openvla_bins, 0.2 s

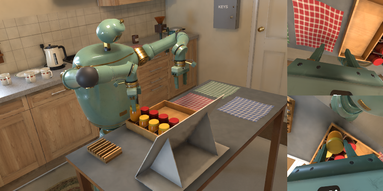R -49 61 1321, 10 91 41, 2 -41 91, 51. L 224 -66 1466, 10 91 40, -72 34 -61, 66. Base. Camera 716, -9 -91 -40

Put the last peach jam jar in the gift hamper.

128 131 129 128 128 128 96 128 128 128 128 128 128 152 128 128 128
